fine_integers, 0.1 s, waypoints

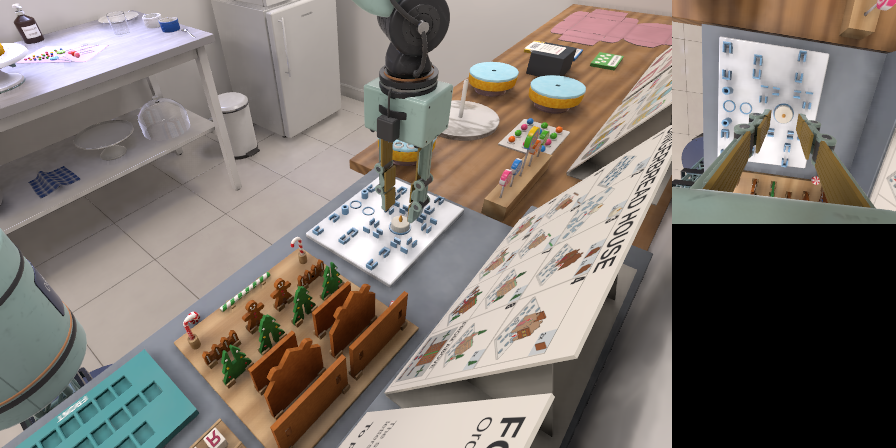R 700 -536 980, 1 -1 -100, 2 -100 1, 49. Base. Camera 178 -880 1494, 52 53 -67, 67 -74 -6
70023,-53605,97978,31353,271,98,4916,0,0,0

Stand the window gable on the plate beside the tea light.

66792,-54399,100409,31465,123,20,4917,16,2,2
